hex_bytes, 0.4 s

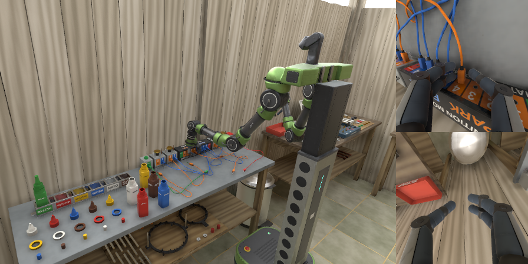R 705 631 2052, -18 90 40, -89 3 -46, 23, tips 0 -21 146, 12 19 147, -12 19 147. L 30 855 1697, 34 88 34, -73 47 -49, 23, tips 0 21 146, 12 -20 147, -12 -18 146. Base. Camera 902, 2 38 93, 100 -5 0

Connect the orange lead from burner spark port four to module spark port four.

800800800800800800D1680080080080080080080080080085E7DD6DB800800800D1E800800800800800800800800800800800800
